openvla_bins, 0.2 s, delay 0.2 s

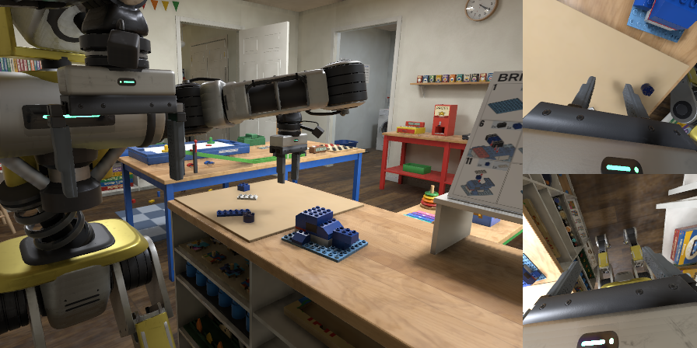R -156 3 398, -1 97 23, -78 14 -61, 110. L 76 9 963, -1 98 22, -68 16 -72, 51. Base. Camera 1144, 1 -97 -23

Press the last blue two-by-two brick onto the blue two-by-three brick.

128 128 128 128 128 128 255 105 122 168 129 125 126 117 128 128 128
